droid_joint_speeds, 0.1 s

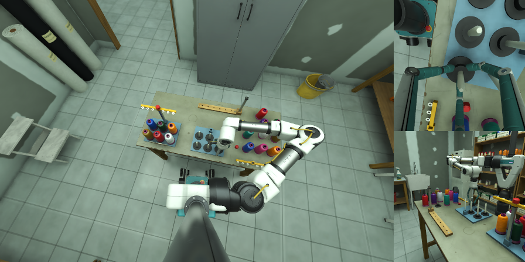R joints 98 54 -110 133 -98 77 -75, 316 -155 56, -1 0 -100, 90 -43 -1, 26, tips 0 -17 198, 18 11 199, -17 11 198. Torso joints 332. Base. Camera 76 -6 1031, 36 2 -93, 3 -100 0

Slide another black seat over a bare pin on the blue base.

[-0.09, -0.02, -0.03, -0.04, -0.11, -0.05, 0.01, 0.93, 0.000, -0.071, 0.020, 0.105, 0.060, 0.040, -0.101, 0.045, 0.035, 0.000, 0.000, 0.000, 0.00]
